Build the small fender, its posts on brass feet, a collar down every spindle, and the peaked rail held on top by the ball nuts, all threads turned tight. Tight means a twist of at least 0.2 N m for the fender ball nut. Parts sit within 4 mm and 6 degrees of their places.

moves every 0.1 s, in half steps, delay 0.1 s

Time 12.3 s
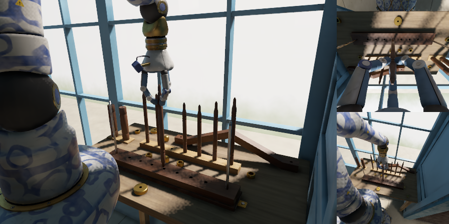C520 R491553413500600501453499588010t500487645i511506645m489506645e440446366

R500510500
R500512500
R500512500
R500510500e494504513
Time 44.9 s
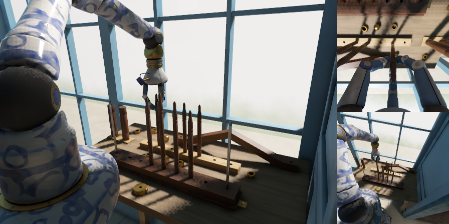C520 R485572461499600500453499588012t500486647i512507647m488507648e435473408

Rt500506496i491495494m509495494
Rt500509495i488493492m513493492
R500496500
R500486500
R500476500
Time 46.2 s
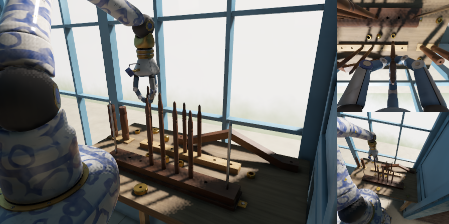C520 R476561448499600501453499588010t500487646i512506646m489506646e428460394

R459484429
R473494432
R489504438
R497510444e504484469
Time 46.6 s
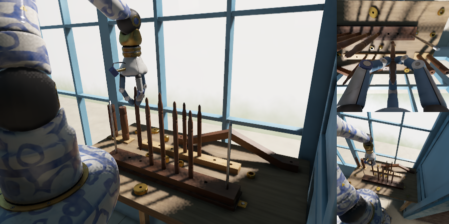C520 R469559433499600501452499588010t500487646i512506646m489506646e427452379

R503510460
R503506475
R503504486
R501502494
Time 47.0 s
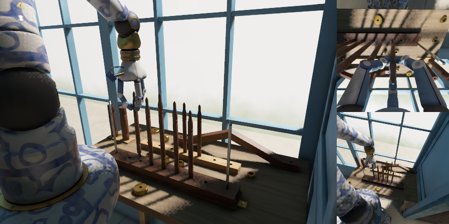C520 R470561427499600500452499588010t500487646i512506646m489506646e428450376

R502500499
hold
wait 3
R500500500
R499506498
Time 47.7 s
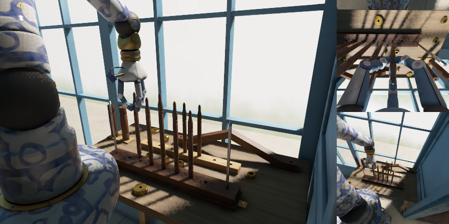C520 R470561426499600500452499588010t500487646i512506646m489506646e428450376

R499510498502500499500
R501510497
R501510497
R499512498
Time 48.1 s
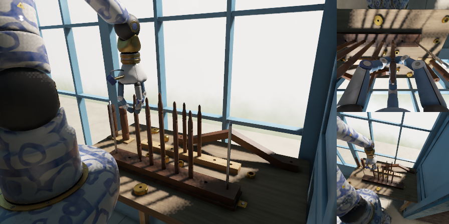C520 R470563426500600501453499588010t500487646i512506646m489506646e428450377

R500512500
R500510500
R500510500
R500510500
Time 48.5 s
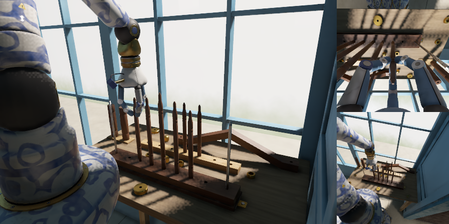C520 R470566426500600501453499588010t500487646i512506646m489506646e428451379

R500510500
R500510500
R500510500
R500508500
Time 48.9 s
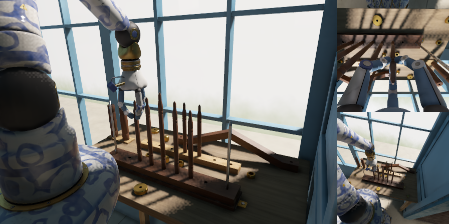C520 R470568426500600501453499588010t500487646i512506646m489506646e428452381

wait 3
Rt500505498i494497497m506496497
Rt500501500i499500500m501500500
Rt500499500i501500500m499500500
Rt500498500i501501500m499501500
Rt500498499i502501499m498501499
